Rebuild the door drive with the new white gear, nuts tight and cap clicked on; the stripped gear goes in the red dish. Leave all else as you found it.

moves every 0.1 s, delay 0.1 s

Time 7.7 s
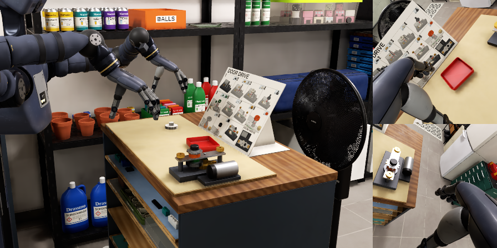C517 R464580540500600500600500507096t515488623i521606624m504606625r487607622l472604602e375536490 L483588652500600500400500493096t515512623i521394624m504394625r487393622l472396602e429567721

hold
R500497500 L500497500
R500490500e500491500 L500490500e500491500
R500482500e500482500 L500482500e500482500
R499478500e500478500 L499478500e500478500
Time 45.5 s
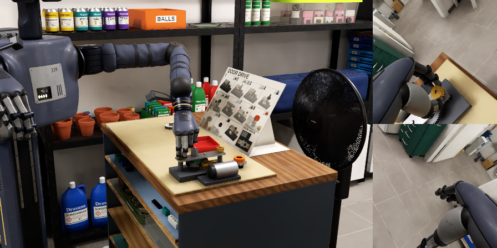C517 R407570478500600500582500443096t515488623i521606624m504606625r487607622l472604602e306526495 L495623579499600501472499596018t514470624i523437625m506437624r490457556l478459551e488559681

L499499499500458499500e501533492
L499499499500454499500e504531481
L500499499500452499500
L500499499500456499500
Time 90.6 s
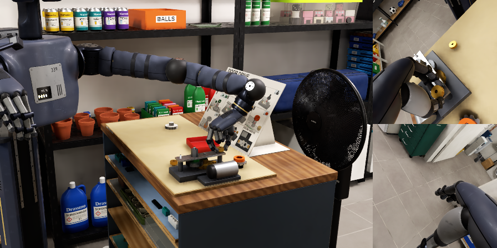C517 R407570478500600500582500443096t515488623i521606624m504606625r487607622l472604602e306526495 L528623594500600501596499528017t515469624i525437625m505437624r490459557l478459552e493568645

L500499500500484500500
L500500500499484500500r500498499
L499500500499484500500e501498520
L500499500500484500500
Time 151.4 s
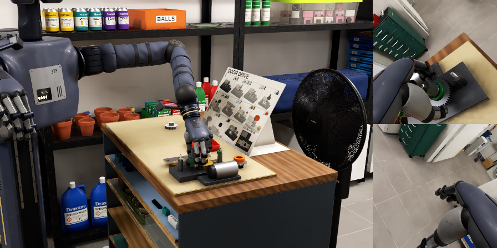C517 R407570478500600500582500443096t515488623i521606624m504606625r487607622l472604602e306526496 L507631584500600500458500591048t514485625i524422626m507422626r490460566l478461559e488556682

Lt502486498i499506499m499504498r500500497l501499498
Lt502479496i499510499m499507498
Li499510499m500508498r500500497l501499497
Lt501478496i499514498m500511498r500500497
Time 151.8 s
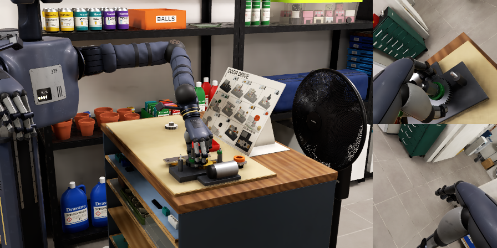C517 R407570478500600500582500443096t515488623i521606624m504606625r487607622l472604602e306526496 L507631584500600500458500591046t515483624i524422625m506422625r490460563l479460557e488556682

Lr500500497l500500498
Lr500500497l500500498
L500498500r500500497l500500498
L500491500e499493502
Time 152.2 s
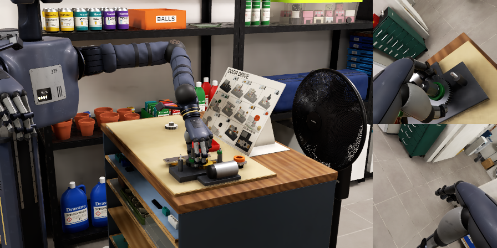C517 R407570478500600500582500443096t515488623i521606624m504606625r487607622l472604602e306526496 L507631584500600500458500591046t514484624i524422625m506423625r490460559l479460554e488556682

L500482500r500499497l500499498e498489503
L499475499
L499473500
L500472500r499499499l500499499
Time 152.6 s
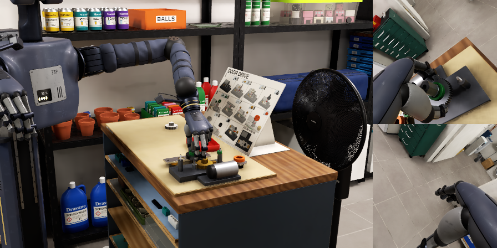C517 R407570478500600500582500443096t515488623i521606624m504606625r487607622l472604602e306526496 L507622584500600500458500591046t514484624i524423625m506423625r490459557l478459552e487552683

L499473501
L497476505
L494481514
L487496530
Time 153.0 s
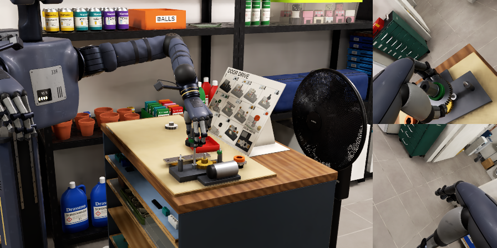C517 R407570478500600500582500443096t515488623i521606624m504606625r487607622l472604602e306526496 L506612587500600500458500591046t514484624i524423625m506423625r490458556l478458551e484550688

L481512545
L478525554e468518550
L477530555e462518549
L476533554500500500500
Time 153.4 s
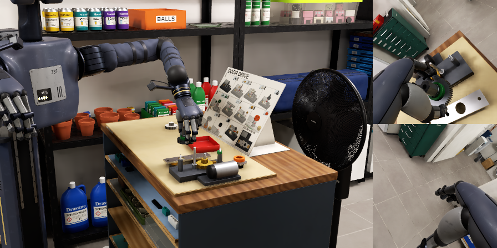C517 R407570478500600500582500443096t515488623i521606624m504606625r487607622l472604602e306526496 L497621609500600500458500591046t514484624i524423625m506423625r490458556l478458551e471557708

L477533552
L480530546
L484527536
L490523521
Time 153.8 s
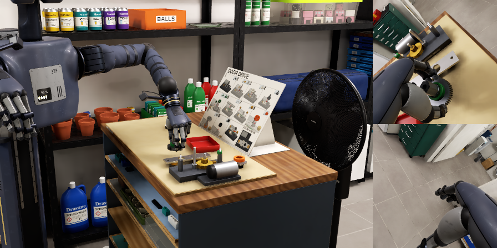C517 R406570478500600500582500443096t515488623i521606624m504606625r487607622l472604602e306526496 L488635628501600500458500591046t514484624i524423625m506423625r490458556l478458551e453564723

L496518508
L500511501
hold
hold
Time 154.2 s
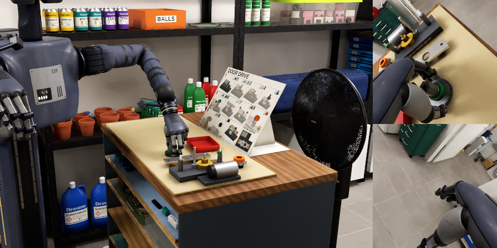C517 R407570478500600500582500443096t515488623i521606624m504606625r487607622l472604602e306526496 L487640630500600500458500591046t514484624i524423625m506423625r490458556l478458551e452564723

hold
L500500500t501488498i499506499m500505499r500499500
Lt500501500i500501500m500501500r500500499
Lt500502500i500498500m500499500r500501500
Lt500502500i500497500m500497500r500501500
Lt500502500i500496500m500496500
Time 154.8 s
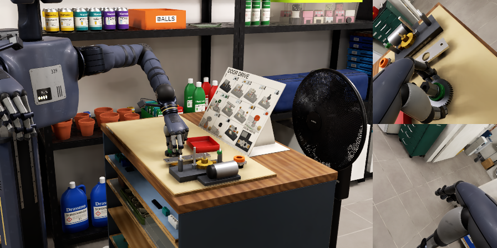C517 R407570478500600500582500443096t515488623i521606624m504606625r487607622l472604602e306526496 L487640630500600500458500591051t514487624i524421625m506422625r490459556l478458551e452564723

Lt500507500i500493500m500492500r500500502l500501501
Lt501507500i500493500m500491500r500501503l501502505
Lm500493500r500501507l500501503
Lm500495500l501502503
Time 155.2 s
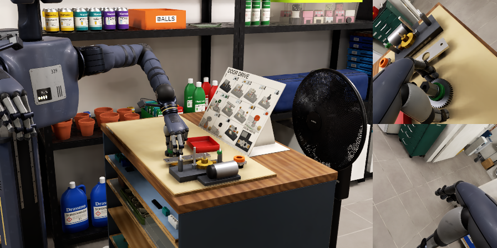C517 R407570478500600500582500443096t515488623i521606624m504606625r487607622l472604602e306526496 L487640630500600500458500591066t515494625i524413625m506413625r490460560l478460555e452564723

Lm500498500l501502503
L500495500t500499500m500501500r500500502
L500486500t500499500m500501500r500500502
L500477500m500501500r500500502l500500502
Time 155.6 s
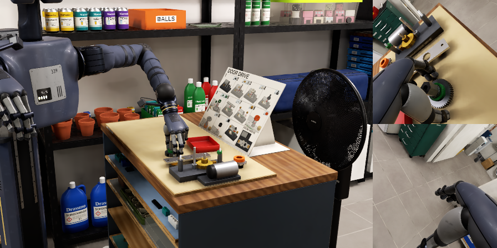C517 R407570478500600500582500443096t515488623i521606624m504606625r487607622l472604602e306526496 L488637630500600500458500591066t515494624i524413625m506412625r490460565l479461558e451564723

L499472500
L500470499
L502469497
L509472486t500492500i499508500m500508500
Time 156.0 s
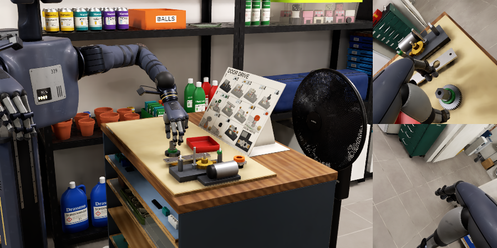C517 R406570478500600500582500443096t515488623i521606624m504606625r487607622l472604602e306526496 L488625630501600500458500591066t515494624i524413625m506412625r490460566l479461559e448564725

L520479470t500488500i499512500m500512500
L530485455t500489500i500512500m500512500
L535487448t500490500i500505500
L536487446t500497500i500505500m500505500
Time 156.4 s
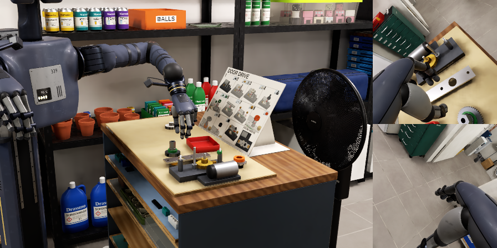C517 R407570478500600500582500443096t515488623i521606624m504606625r487607622l472604602e306526496 L499617613500600501458500591040t515481625i524426626m506425625r490460566l479461559e468559711

L535486447t500497500m500504500
L532489451m500502500e534484453
L527495458t501490498i500505499m500505499r500499498l500499499
L519504472t500499500i500501500m500501500r500499500l500500501
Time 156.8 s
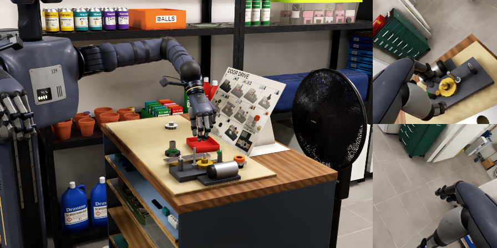C517 R407570478500600500582500443096t515488623i521606624m504606625r487607622l472604602e306526496 L513613592500600501458499591031t515476624i523430625m506430625r490460565l479461559e483553690

L509515488i500499500m500499500r500500501l500500501
L503520499
L500520502
L500514501
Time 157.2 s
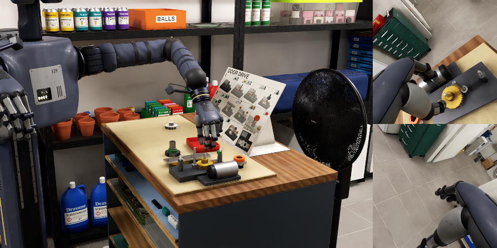C517 R407570478500600500582500443096t515488623i521606624m504606625r487607622l472604602e306526496 L515620589500600500458500591033t515477625i524429625m506429625r490460566l478461560e486555686

L500507500
hold
hold
hold
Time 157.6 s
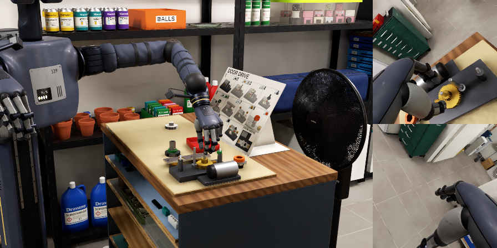C517 R407570478500600500582500443096t515488623i521606624m504606625r487607622l472604602e306526496 L515622588500600500458500591033t515477625i524429625m506429625r490460566l478461560e486556686

hold
L500509500
L500519500
L500523500
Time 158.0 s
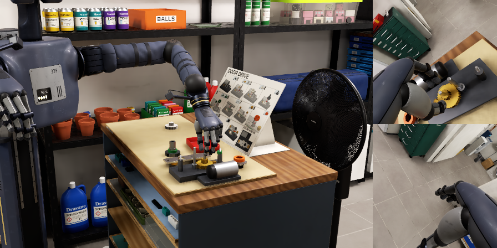C517 R406570478500600500582500443096t515488623i521606624m504606625r487607622l472604602e306526496 L515626589500600500458500591033t515477625i524429625m506429625r490460566l478461560e486557686

L500520500
L500512500
hold
hold
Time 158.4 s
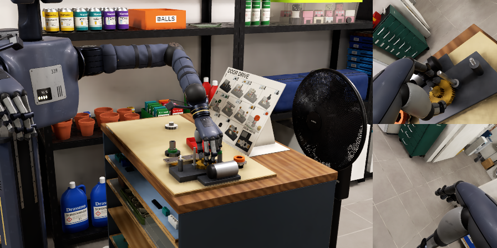C517 R407570478500600500582500443096t515488623i521606624m504606625r487607622l472604602e306526496 L515631588500600500458500591033t515477625i524429625m506429625r490460566l478461560e487559685

Lt500495500i500504500m500504500
Lt500487500i500512500m500512500
Li500512500m500512500
Lt500495499i500502499m500502499r500500499
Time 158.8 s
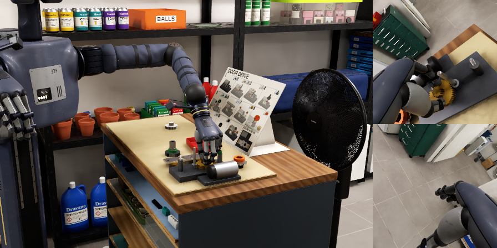C517 R407570478500600500582500443096t515488623i521606624m504606625r487607622l472604602e306526496 L515631588500600500458500591014t515468625i524439626m506439625r490460566l478461560e487559685

Lt501491497i499503498m500503498r500500497l501499498
Lt501486496i499506498m500505498
Lt501488496r500500497l501500497
L500500500r500500497l501500497
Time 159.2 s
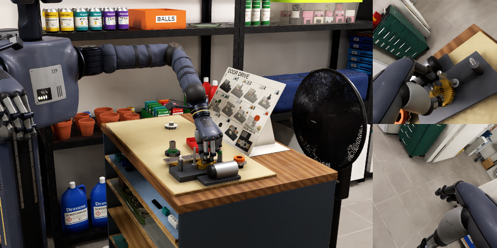C517 R407570478500600500582500443096t515488623i521606624m504606625r487607622l472604602e306526496 L515631588500600500458500591011t515466624i524439625m506439625r490460563l479460557e487559685

Lm500505498r500500497
Lr500500497l500500498
Lr500500497l500500498
L500499500
L500491500t501489497r500499498l500499498
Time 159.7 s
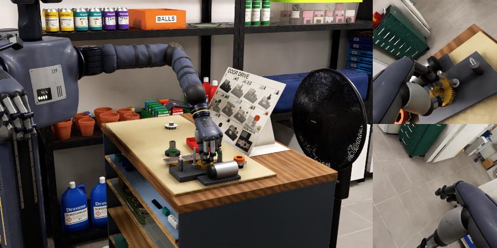C517 R407570478500600500582500443096t515488623i521606624m504606625r487607622l472604602e306526496 L515631588500600500458500591011t515466624i524439625m506440625r490460559l479460554e487559685

L500483500e499492501
L499478500e498491504
L499476500t500493498i499504499m500503499r500499498l500499499e498490503
L500475500
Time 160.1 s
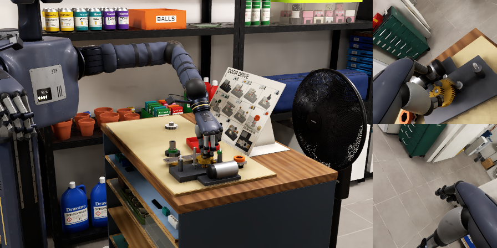C517 R407570478500600500582500443096t515488623i521606624m504606625r487607622l472604602e306526496 L515624589500600500458500591011t515466624i524439625m506440625r490459558l479459552e486555686

L500476500r499499499l500499499
L500476500r499498499
L500477502
L500483512
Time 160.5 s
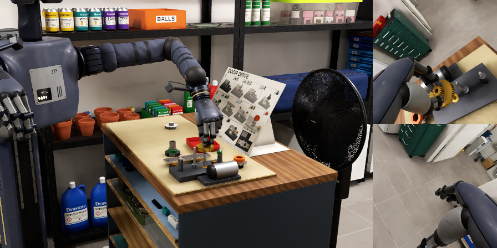C517 R407570478500600500582500443096t515488623i521606624m504606625r487607622l472604602e306526496 L515613589500600500458500591012t515466624i524439625m507439625r490457556l478458551e485553688

L499491526
L499503543
L499513555
L498518562
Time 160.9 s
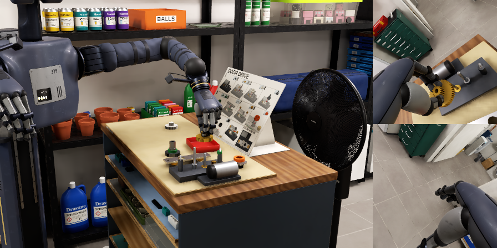C517 R407570478500600500582500443096t515488623i521606624m504606625r487607622l472604602e306526496 L515612602501600500458500591012t515466624i524439625m507439625r490457556l478458551e476556702

L498519563500500501500
L498519563
L498519562t501492498m499504498
L499517557
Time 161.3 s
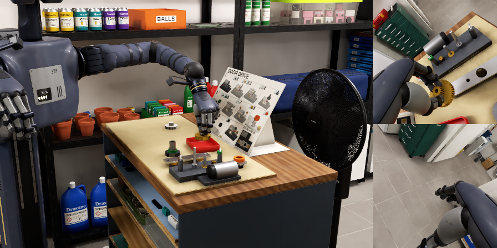C517 R407570478500600500582500443096t515488623i521606624m504606625r487607622l472604602e306526496 L514620629500600500458500591012t515466624i524439625m507439625r490457556l478458551e459561719

L499514549e467510519
L499511536t501493498e477508513
L500507524
L500504512
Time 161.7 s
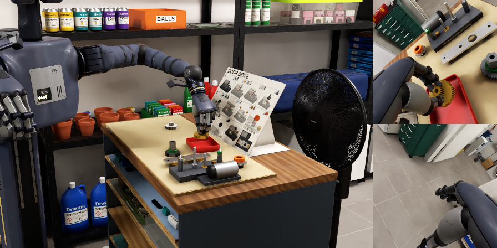C517 R406570478500600500582500443096t515488623i521606624m504606625r487607622l472604602e306526496 L513625648500600499458500591012t515466624i524439625m506440624r490457556l478458551e448564725

Lt500493498
L500500500
hold
L500500500
L500505498
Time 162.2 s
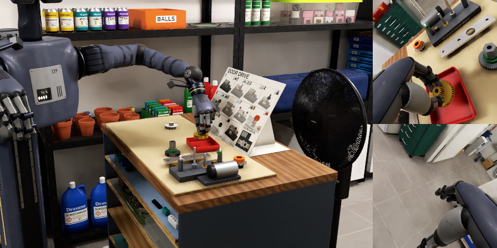C517 R407570478500600500582500443096t515488623i521606624m504606625r487607622l472604602e306526496 L514626650500600500458500591012t515466624i523439625m506440624r490457556l478458551e448564725

L500512497
L500516498
L500516500
L500515500
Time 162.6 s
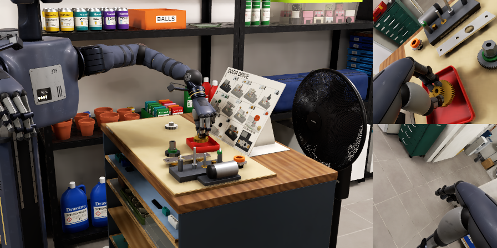C517 R407570478500600500582500443096t515488623i521606624m504606625r487607622l472604602e306526496 L514631650500600500458500591012t515466624i523439625m506440624r490457556l478458551e450564724

L500514500
L500509500
hold
hold
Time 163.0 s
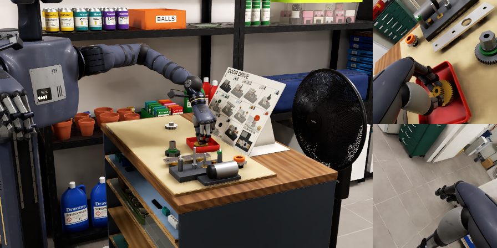C517 R407570478500600500582500443096t515488623i521606624m504606625r487607622l472604602e306526496 L514636650500600500458500591012t515466624i523439625m506440624r490457556l478458551e451563724

Lt500495499i500503499m500502499
Lt500498500i500501500m500501500
Lt500501500i500499500m500499500
Lt500502500i500498500m500498500
Lt500503500i500496500m500497500
Lt500504500i500495500m500496500
Lt500510500i500493500m500493500r500502504l501502502
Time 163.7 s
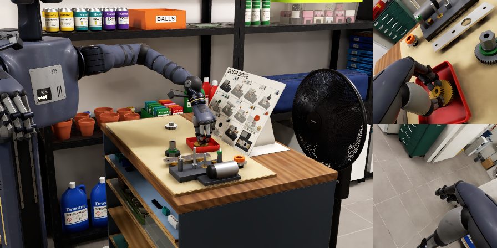C517 R407570478500600500582500443096t515488623i521606624m504606625r487607622l472604602e306526496 L514636650500600500458500591019t515470624i524435625m506436625r490457556l478458551e451563724

Lt500511500m500493501r500501504l500501503
Lt500509500r500502507l500502505
Lt500502500r500500504l500500504
L500498500t500498500m501499500r500500503
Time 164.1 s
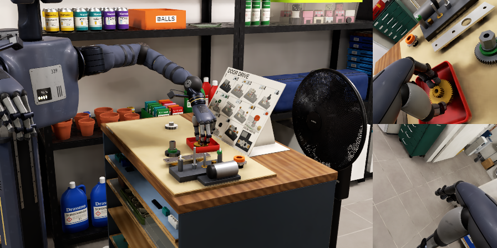C517 R407570478500600500582500443096t515488623i521606624m504606625r487607622l472604602e306526496 L514636650500600500458500591035t515480624i524430625m506430625r490459562l478460556e451563724

L500491500r500500502l501500502
L499483501r500500502
L496479508r500500502
L492481518l500500501
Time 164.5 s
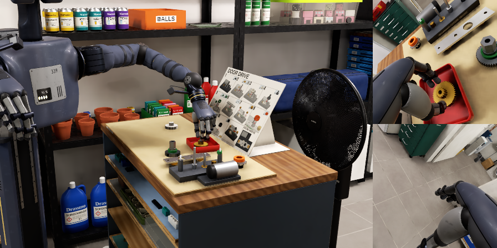C517 R407570478500600500582500443096t515488623i521606624m504606625r487607622l472604602e306526496 L513630651500600500458500591033t515478624i524430625m507429625r490459565l479460558e448564725

L485489533r500501501e464510515
L478499547
L474504555l501501501
L474504557500500500500
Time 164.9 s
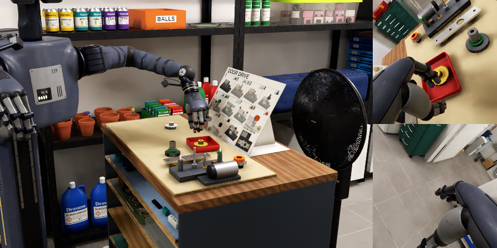C517 R407570478500600500582500443096t515488623i521606624m504606625r487607622l472604602e306526496 L505628669500600500458500591033t515477624i524430625m507429625r490460566l478461559e430568732

L474503556e452511506
L474504556
L474504556
L475504556
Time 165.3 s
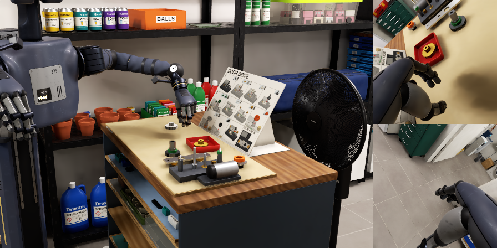C517 R406570478500600500582500443096t515488623i521606624m504606625r487607622l472604602e306526496 L493629694501600500458501591033t515477624i524430625m507429625r490460566l479461560e410572733

L477503550
L480503542
L486502531e487503498
L491501521e492505498
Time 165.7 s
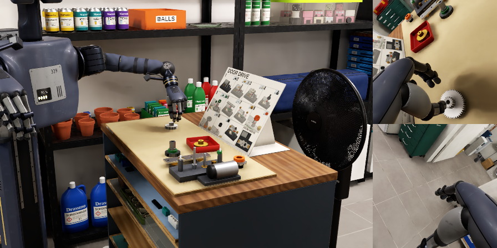C517 R406570478500600500582500443096t515488623i521606624m504606625r487607622l472604602e306526496 L485631712501600499458501591033t515477624i524430625m507429625r490460566l479461560e400573732

L496501511e497503499
Le500500500
hold
hold
